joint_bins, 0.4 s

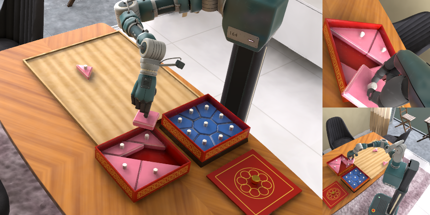R joints 71 47 -71 104 58 -67 35, 589 -108 868, 0 -1 -100, 93 37 -1, 4, tips 16 33 123, 16 58 124, 7 45 63, -10 43 56, -22 42 51. Torso joints 591. Base. Camera 1622 486 1909, -68 -35 -65, -53 84 9

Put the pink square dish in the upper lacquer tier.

136 80 125 70 141 139 88 0 128 128 128 128 128 128 128 128 128 128 128 128 128 128 128 127 128 128 128
